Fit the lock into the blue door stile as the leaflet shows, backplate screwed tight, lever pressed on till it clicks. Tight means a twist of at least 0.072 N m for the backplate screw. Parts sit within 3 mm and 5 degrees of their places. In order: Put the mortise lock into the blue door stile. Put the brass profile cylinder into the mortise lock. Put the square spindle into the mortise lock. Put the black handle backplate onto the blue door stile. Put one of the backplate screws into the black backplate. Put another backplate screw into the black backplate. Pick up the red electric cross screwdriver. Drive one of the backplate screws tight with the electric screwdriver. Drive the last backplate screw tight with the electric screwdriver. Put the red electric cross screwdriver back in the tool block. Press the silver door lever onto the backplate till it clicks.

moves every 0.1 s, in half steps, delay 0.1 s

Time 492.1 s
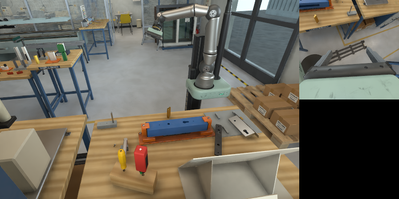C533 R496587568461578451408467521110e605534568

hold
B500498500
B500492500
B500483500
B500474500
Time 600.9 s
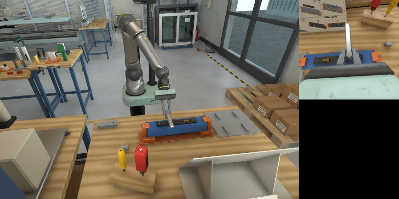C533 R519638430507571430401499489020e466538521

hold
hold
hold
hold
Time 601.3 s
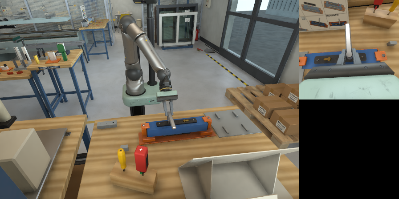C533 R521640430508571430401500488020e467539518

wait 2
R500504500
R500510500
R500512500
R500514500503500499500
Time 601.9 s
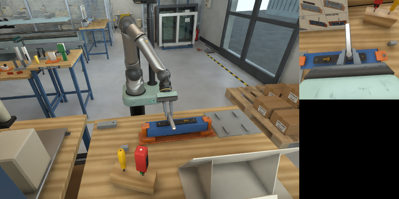C533 R521642430508571430401500488020e467540517

R500518500
R500522500
R502520501
R500514500
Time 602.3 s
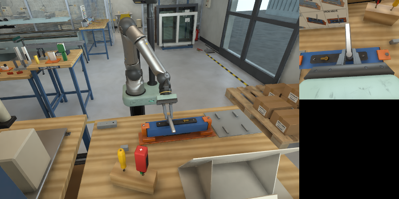C533 R521646430508572431401500488020e466541514

R499514502
R500518500500500500500
R500518500
hold
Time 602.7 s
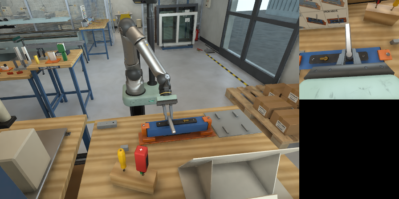C533 R521647430508571430401500488020e466542512

hold
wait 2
R499506502
R499496502
R501494503
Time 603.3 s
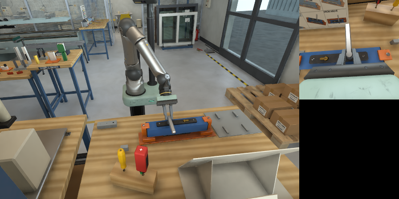C533 R521647430508571430401500488020e466542512

hold
hold
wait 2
R499496502502500501517
R499498502
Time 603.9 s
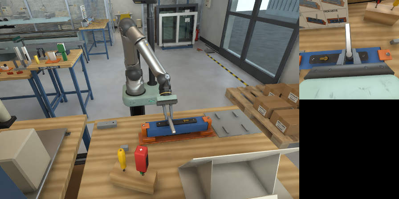C533 R521647430508571430401500488020e466542512

R499500502
hold
hold
hold
hold
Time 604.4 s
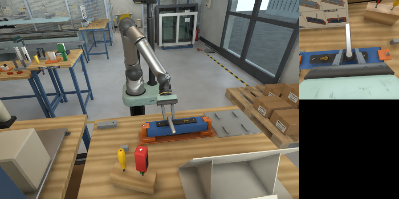C533 R521647430508571431401500488037e466541513

hold
R499488515
R496470528
R495446541
R494430545
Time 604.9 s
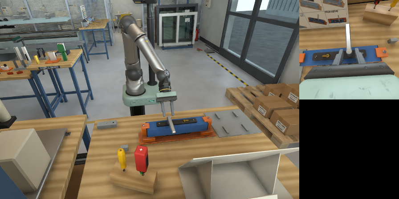C533 R520642434508571431401500488037e467539518

R495420541
R495420535
R497420531
R498420533
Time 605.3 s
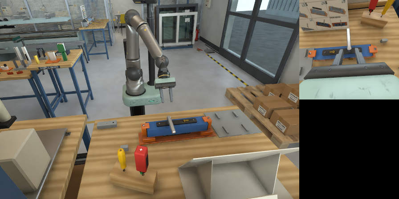C533 R519624443508571430401500488037e472534545

R498432529
R499452521
R498472510
R499490504
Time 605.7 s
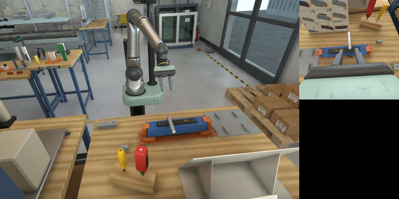C533 R519611448509571430401500488037e473535562

R500498500
hold
hold
hold
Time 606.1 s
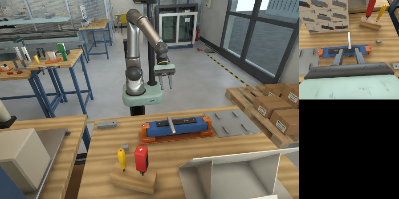C533 R519610449508571431401500488037e472535563

hold
hold
hold
hold
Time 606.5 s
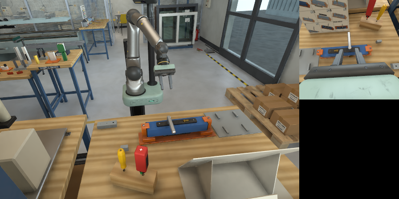C533 R519610448508571431401500488037e472535563

done
